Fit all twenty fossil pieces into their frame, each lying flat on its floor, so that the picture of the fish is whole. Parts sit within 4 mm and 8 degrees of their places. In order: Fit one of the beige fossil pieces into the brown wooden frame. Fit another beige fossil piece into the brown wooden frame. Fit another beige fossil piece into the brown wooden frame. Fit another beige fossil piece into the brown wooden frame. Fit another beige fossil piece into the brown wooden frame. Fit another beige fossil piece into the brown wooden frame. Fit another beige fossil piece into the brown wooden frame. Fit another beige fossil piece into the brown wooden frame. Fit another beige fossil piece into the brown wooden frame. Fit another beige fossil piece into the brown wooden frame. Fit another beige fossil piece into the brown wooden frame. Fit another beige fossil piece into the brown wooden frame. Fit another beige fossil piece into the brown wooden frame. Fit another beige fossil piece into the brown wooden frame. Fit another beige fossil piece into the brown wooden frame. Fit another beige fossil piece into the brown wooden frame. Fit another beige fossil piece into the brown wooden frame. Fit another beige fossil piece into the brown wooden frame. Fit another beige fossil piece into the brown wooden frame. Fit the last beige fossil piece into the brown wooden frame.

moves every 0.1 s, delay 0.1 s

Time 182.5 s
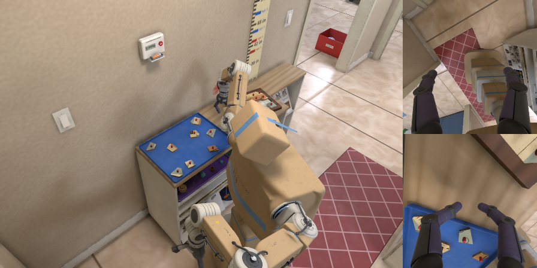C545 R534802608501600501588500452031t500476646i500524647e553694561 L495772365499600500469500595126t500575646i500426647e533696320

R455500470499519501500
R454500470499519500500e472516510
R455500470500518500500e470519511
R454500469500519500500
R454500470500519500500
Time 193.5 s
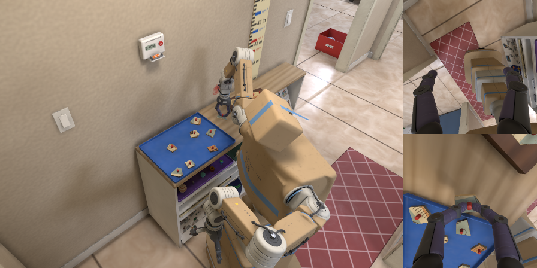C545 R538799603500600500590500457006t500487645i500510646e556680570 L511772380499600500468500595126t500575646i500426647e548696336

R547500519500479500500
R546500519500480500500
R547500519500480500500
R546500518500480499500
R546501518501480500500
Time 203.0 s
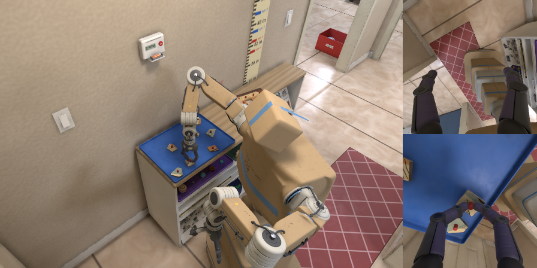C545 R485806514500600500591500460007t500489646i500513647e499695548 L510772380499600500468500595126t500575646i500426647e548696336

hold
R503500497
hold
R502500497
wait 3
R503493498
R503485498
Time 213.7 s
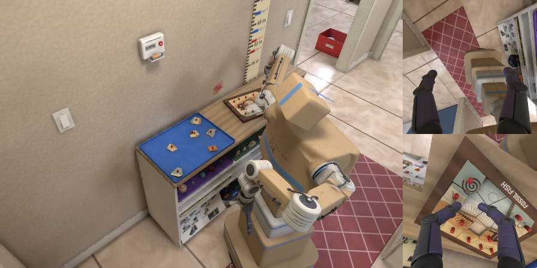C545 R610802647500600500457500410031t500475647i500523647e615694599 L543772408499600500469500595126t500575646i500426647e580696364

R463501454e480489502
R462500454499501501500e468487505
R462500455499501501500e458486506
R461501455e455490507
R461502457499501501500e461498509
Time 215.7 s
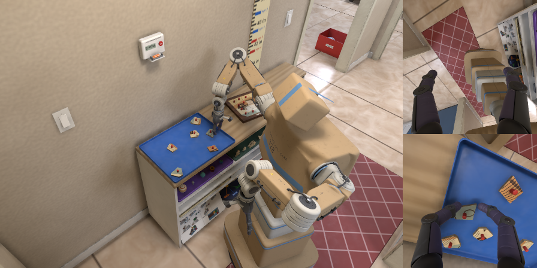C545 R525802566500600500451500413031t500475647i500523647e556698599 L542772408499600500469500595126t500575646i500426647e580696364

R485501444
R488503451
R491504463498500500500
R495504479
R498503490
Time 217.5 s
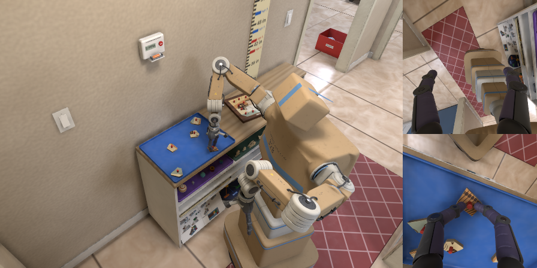C545 R519810543500600500449500414013t500485647i500515647e531698576 L542772408499600500469500595126t500575646i500426647e580696364

Rt500502499i500498499
Rt500505497i500492496
R502499498t500509495i500486493
R502495498t500512495i500483492
R503491498i500484493
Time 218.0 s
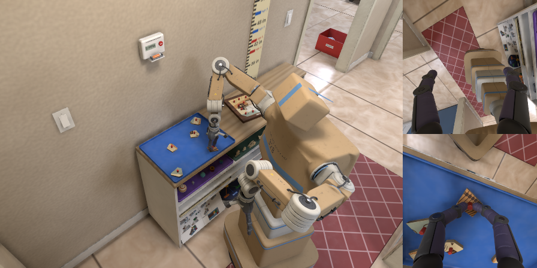C545 R518810543500600500449500414007t500488646i500512646e531698576 L542772408499600500469500595126t500575646i500426647e580696364

R503489497
R503491497
R502495498
hold
R502500498
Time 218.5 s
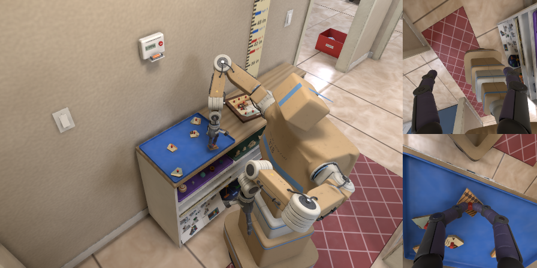C545 R519806543500600500449500414006t500489646i500512646e533695577 L543772408499600500469500595126t500575646i500426647e580696364

hold
hold
R503496500
R504491505
R506486519
R509485533
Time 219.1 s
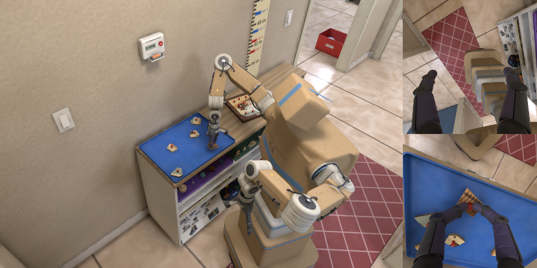C545 R519804544500600500449500414006t500489646i500512646e534694579 L542772408499600500469500595126t500575646i500426647e580696364

R513489545501499500500
R516494551e545524547
R521498550501498500500e546516537
R524500546e541499521
R528499546e538484509
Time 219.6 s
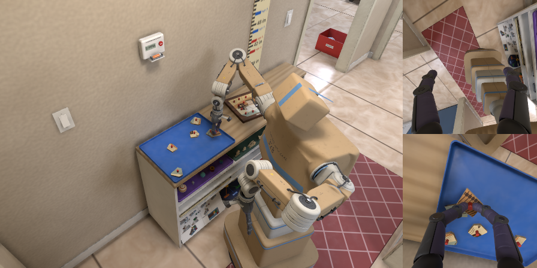C545 R525799567500600499451499413006t500489646i500512646e557699601 L543772409499600500469500595126t500575646i500426647e580696364

R533499548501499500500e538480503
R537500545501498500500
R541500544
R544500542
R546500540501499499500
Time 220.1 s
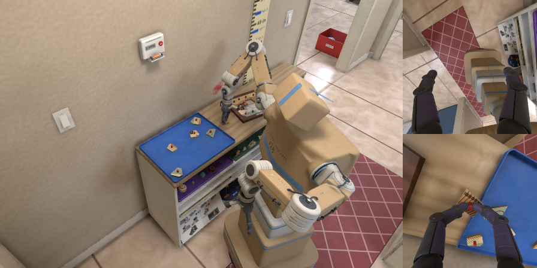C545 R541799590499600499453499412006t500489646i500512646e580686601 L543772408499600500469500595126t500575646i500426647e580696364

R546500541501498499500
R543500542
R539500546
R536500548501498499500
R534500549
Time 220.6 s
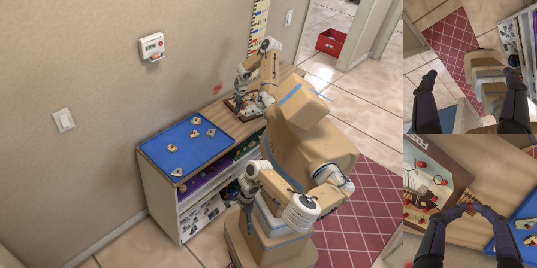C545 R562799612499600500454499411006t500489646i500512646e597681597 L543772408499600500469500595126t500575646i500426647e580696364

R533500549500498500500
R533500549
R533500548501499500500
R531501546
R529502542501499499500
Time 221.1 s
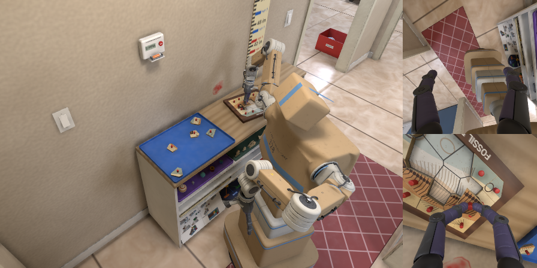C545 R578799638499600499456499410006t500489646i500512646e601685599 L543772408499600500469500595126t500575646i500426647e580696364

R521503531
R513503518
R507503507
R504503501
R502502498501500500500
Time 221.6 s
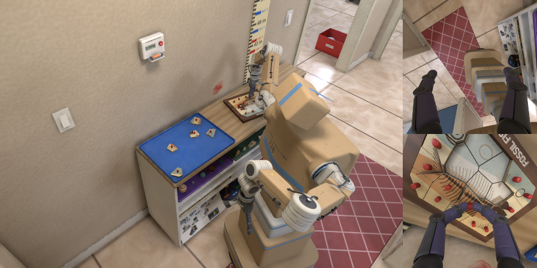C545 R587800653500600499457499410006t500489646i500512646e600692603 L543772408499600500469500595126t500575646i500426647e580696364

R502501498
hold
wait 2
R502502499
R502504499500499500500
R501507499
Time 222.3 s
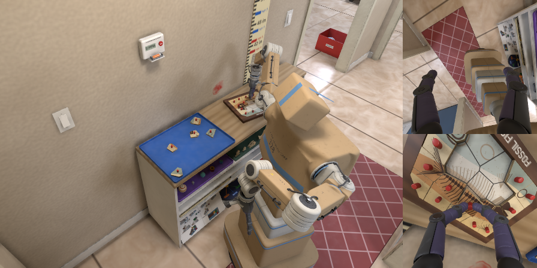C545 R587801653500600500457500410006t500489646i500512646e600692603 L543772408499600500469500595126t500575646i500426647e580696364

R501508499
R502508499
R503506499
R502504499
hold
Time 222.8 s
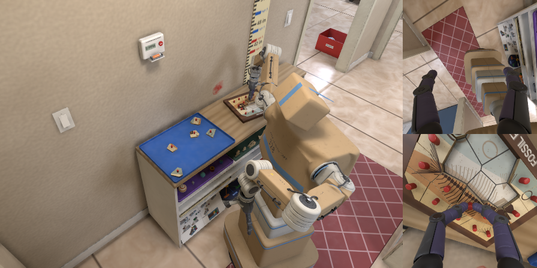C545 R587805653500600500458500409006t500489646i500512646e600695605 L543772408499600500469500595126t500575646i500426647e580696364

hold
hold
R503500498
hold
R502501498
R502502497
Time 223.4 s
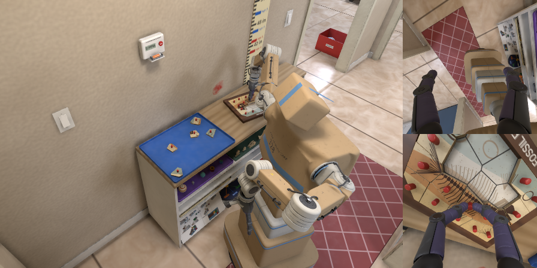C545 R587805653500600500458500409006t500489646i500512646e600695605 L543772408499600500469500595126t500575646i500426647e580696364

R502504497
R502505498
R502505499
R502503499
R502502498
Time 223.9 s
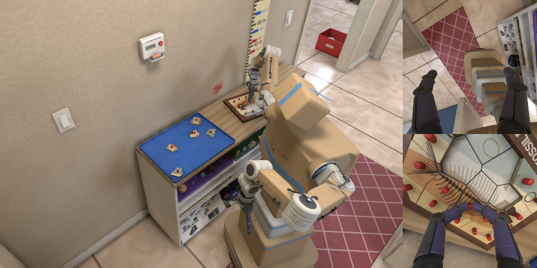C545 R587807653500600500458500409006t500489646i500512646e599696606 L543772408499600500469500595126t500575646i500426647e580696364

R502502498
R502502498
R502503499
hold
R503501498
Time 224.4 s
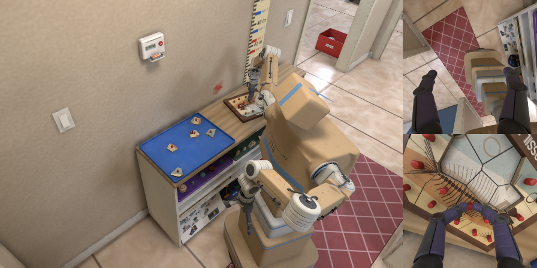C545 R587808653500600500458500409006t500489646i500512646e599697606 L543772408499600500469500595126t500575646i500426647e580696364

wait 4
Rt500505498i500492497
Rt500501500i500499500
R502499498t500498500i500502500
R502497498t500496500i500504500
R502492498t500489500i500510500
R500487498t500489500i500511500
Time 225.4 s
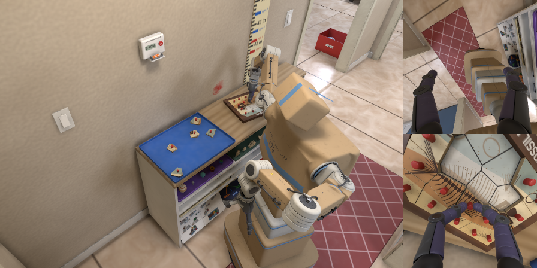C545 R587808652500600500458500409011t500486646i500514647e599697606 L543772408499600500469500595126t500575646i500426647e580696364

R493486494500502500500i500507500
R483488488500504500500
R470493481500506500500
R459498476500507500500
R453501473500508500500t500501500
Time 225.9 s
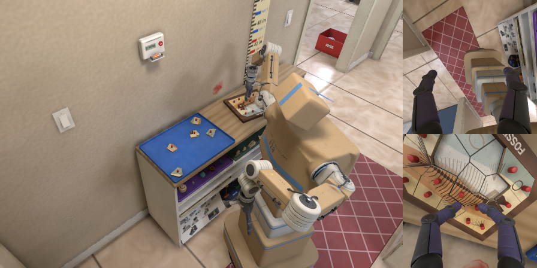C545 R579802649500600501454500411031t500475646i500523647e598691603 L543772408499600500469500595126t500575646i500426647e580696364

R450501471499508500500
R449500470499509500500
R451500471500509501500
R451500472500509501500
R450500472500508501500
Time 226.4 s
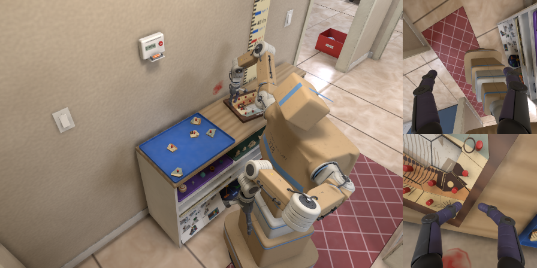C545 R553802635500600500441501419031t500476646i500524647e589691604 L542772408499600500469500595126t500575646i500426647e580696364

R450500471500508500500
R450500470500508500500
R451500471500508500500
R453500472500508501500
R462500476500507501500
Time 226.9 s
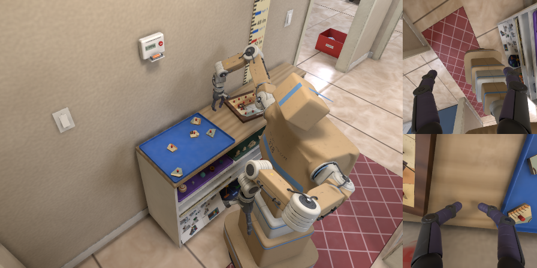C545 R526802621501600500429501429030t500476646i500524647e575698606 L542772408499600500469500595126t500575646i500426647e580696364

R473499480501505500500
R480498483501504500500e467533497
R484498484500504500500e467524493
R481496485499505501500e467514489
R480497484499505502500
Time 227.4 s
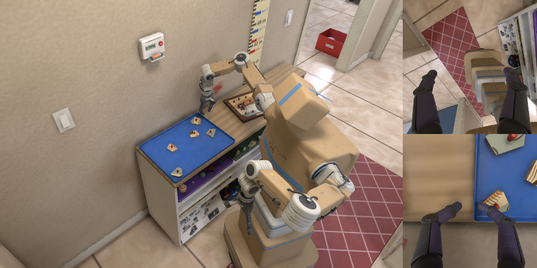C545 R509801612502600500422501437030t500476646i500524647e561709606 L543772408499600500469500595126t500575646i500426647e580696364

R482500484500505502500
R482500483500504502500
R484501484500503501500
R489503487499503501500
R496502492
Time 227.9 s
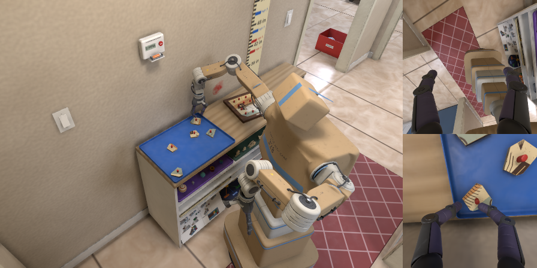C545 R497803606502600501418502443030t500476646i500524647e549708599 L543772408499600500469500595126t500575646i500426647e580696364

R502501496
hold
hold
hold
hold
hold
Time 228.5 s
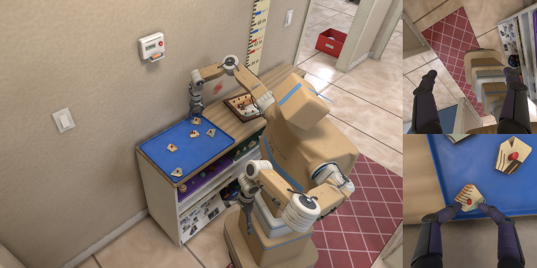C545 R494804604500600500417500444030t500476646i500524647e547708598 L542772408499600500469500595126t500575646i500426647e580696364

R507503500t500505500i500495500
R507508501
R507511501t500506500i500495500
R507511500t500505500i500495500
R506507499t500505500i500495500
R506503499t500505500i500495500
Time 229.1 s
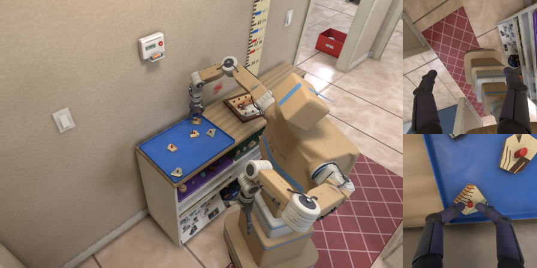C545 R494809604501600500417500444018t500483646i500518647e546710598 L542772408499600500469500595126t500575646i500426647e580696364

Rt500505500i500495500
Rt500505500i500495500
R507497499t500502499i500497499
R507496499t500506497i500491496
R507492499t500509495i500485493
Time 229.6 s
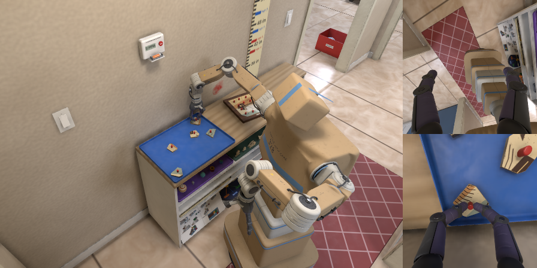C545 R494810605500600500417500444009t500488647i500514647e546711598 L543772408499600500469500595126t500575646i500426647e580696364

R506488499t500511495i500484493
R506487499i500484493
R507489499
R507493498
hold
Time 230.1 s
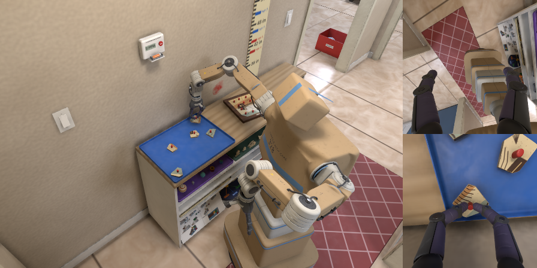C545 R494806605500600500417500444006t500489646i500512646e547709598 L542772408499600500469500595126t500575646i500426647e580696364

hold
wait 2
R507498499
R507497501
hold
hold
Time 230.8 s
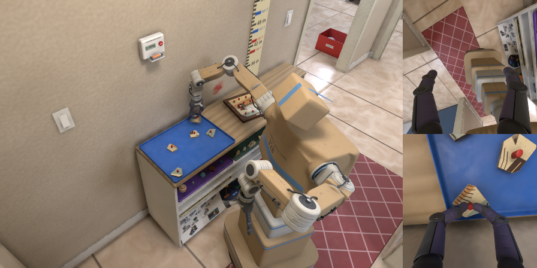C545 R494805605500600500417500444006t500489646i500512646e547709598 L542772408499600500469500595126t500575646i500426647e580696364

hold
R509494499500500500500
R512489500500498500500
R519484504500494500500e499493497
R525480506500489501500
R530480508500484502500
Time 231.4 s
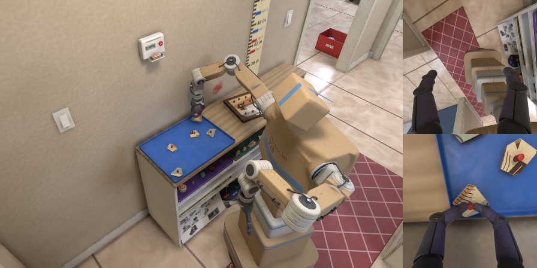C545 R497803606501600500420501440006t500489646i500512646e550708599 L542772408499600500469500595126t500575646i500426647e580696364

R533486509500481502500
R535491510500479502500
R532491509499479503500
R534494510500479502500
R539500512501479500500
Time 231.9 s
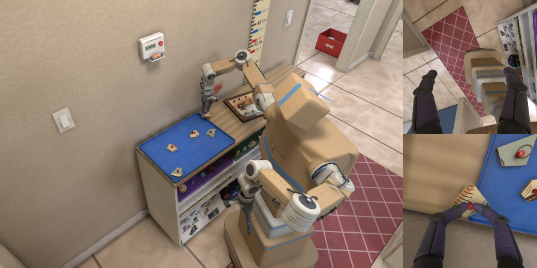C545 R511799612500600500444500417006t500489646i500512646e565703605 L542772408499600500469500595126t500575646i500426647e580696364

R537500513501479500500
R536500513500479500500
R536500512500480499500
R536499512501480500500
R536499513501479500500
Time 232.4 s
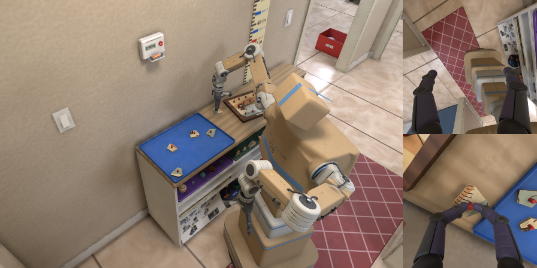C545 R530799618500600500477500403006t500489646i500512646e577693604 L543772408499600500469500595126t500575646i500426647e580696364

R536500513500479500500
R536500512500479499500
R535500512500479500500
R536500512500479500500
R536500512501479500500
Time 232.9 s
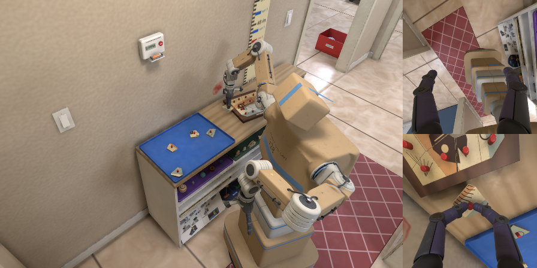C545 R547799625500600500514500401006t500489646i500512646e586687602 L543772408499600500469500595126t500575646i500426647e580696364

R536499512501480500500
R535500512500480499500
R535500513500480499500
R536500513501479500500
R536499512501479500500
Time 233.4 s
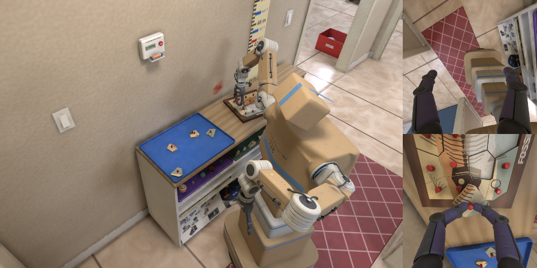C545 R565799632500600500549500413006t500489646i500512646e592684599 L543772408499600500469500595126t500575646i500426647e580696364

R537500512500479500500
R536500512500479500500
R536500513500479500500
R535500512501480500500
R535500512501480500500
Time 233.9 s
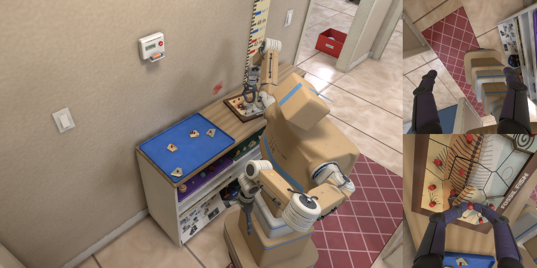C545 R582799639500600500577500436006t500489646i500512646e596683598 L543772408499600500469500595126t500575646i500426647e580696364

R536500512501479499500
R536501512500479499500
R533502510500481500500
R530502509500483500500
R521503506501489500500
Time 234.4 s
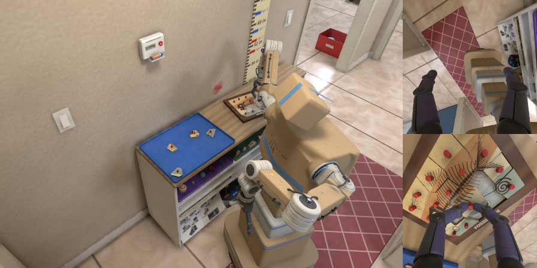C545 R599799645500600500595500467006t500489646i500512646e600686600 L543772408499600500469500595126t500575646i500426647e580696364

R512504503501494500500
R506504501
R503503500500499499500
R502502499
R502501499500500500500
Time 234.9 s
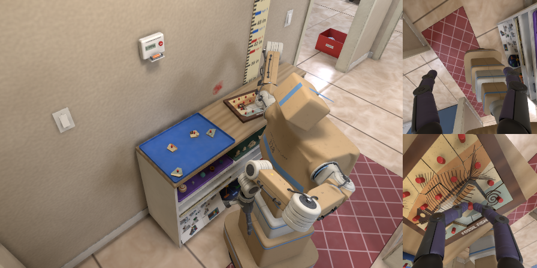C545 R605801647500600500598500479006t500489646i500512646e601688601 L543772408499600500469500595126t500575646i500426647e580696364

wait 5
R502501498
hold
hold
R502500498
hold
R502501499
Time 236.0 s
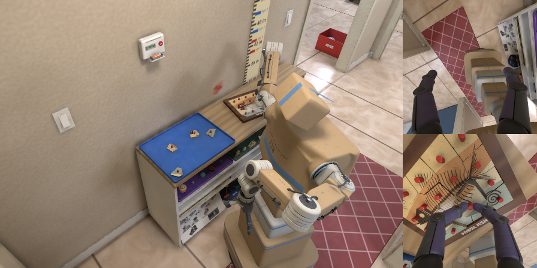C545 R605801647500600500598500478006t500489646i500512646e601689601 L543772408499600500469500595126t500575646i500426647e580696364

R502505500
R502509501
R502511500500499500500
R502510500
R502507499
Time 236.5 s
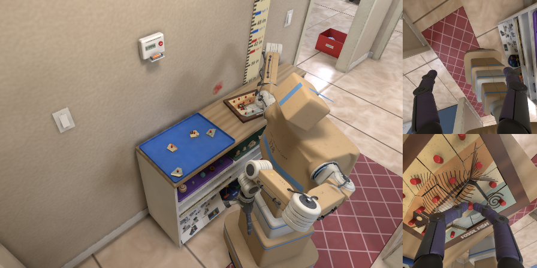C545 R605805647500600500598500479006t500489646i500512646e601691603 L543772408499600500469500595126t500575646i500426647e580696364

R502507499
R503506500
R504504501
R505503501
R504502501
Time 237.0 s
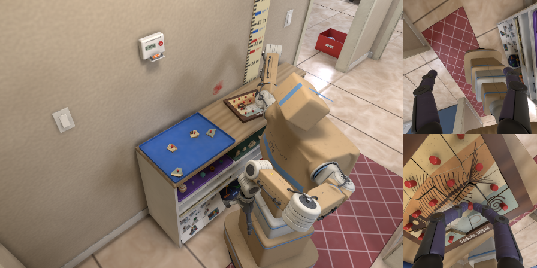C545 R605808648500600500598500479006t500489646i500512646e602694604 L543772408499600500469500595126t500575646i500426647e580696364

R503502501
R503503500
hold
hold
hold
Rt500505498i500492497
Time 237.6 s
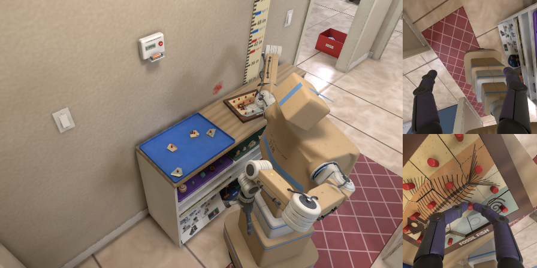C545 R606808649500600500598500479007t500489646i500512646e602695604 L543772408499600500469500595126t500575646i500426647e580696364

Rt500501500i500499500
R502499498t500498500i500502500
R502497498t500496500i500504500
R502492498t500489500i500510500
R500487498t500489500i500510500
R493486493500501500500t500493500i500507500
R485489487499502500500
